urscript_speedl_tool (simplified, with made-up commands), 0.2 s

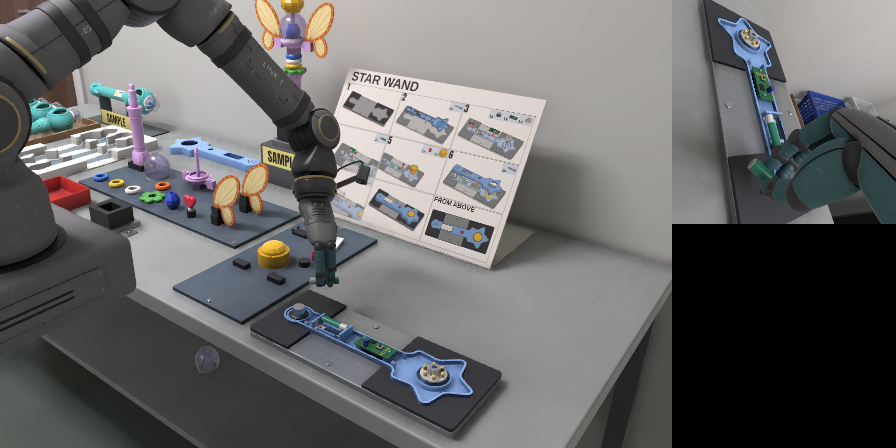R -16 475 825, 0 100 0, 4 0 -100, 5, tips 12 29 104, 20 47 106, 5 47 105. Base. Camera 527, 0 43 90, 100 0 0

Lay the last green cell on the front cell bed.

speedl(in_tool([0.021, 0.168, -0.006, 0.00, 0.01, 1.45]), a=5)
rq_move(255)
set_thumb([0.003, 0.005, -0.002])
set_index([0.000, 0.000, 0.000])
set_middle([0.000, 0.007, 0.002])
set_base([0.000, 0.000, 0.00])
